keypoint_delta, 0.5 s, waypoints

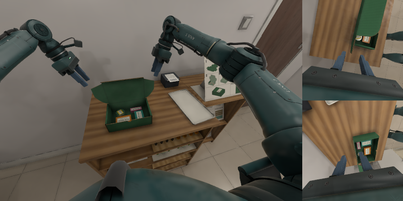R 19 263 519, -32 94 -8, 26 1 -97, 40. L -306 264 428, 34 94 9, 25 0 -97, 42. Base. Head -15 42. Camera 499, 0 67 74, 100 0 0

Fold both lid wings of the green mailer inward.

R492528487501498501495501514 L511531501495501514501497497 B500500500
